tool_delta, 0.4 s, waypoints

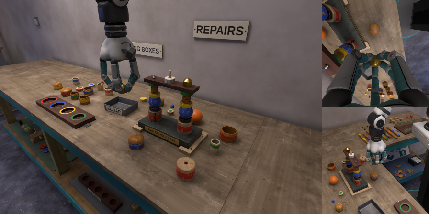R -122 196 526, 1 100 0, -92 1 40, 21, tips 0 -19 146, 18 -6 146, 10 15 146, -11 14 146, -18 -6 146. Base. Camera 387, 0 45 89, 100 1 0

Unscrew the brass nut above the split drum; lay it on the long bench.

R542528545500500591485t500509496i487504493m493489493r509488492l513505493 B500500500
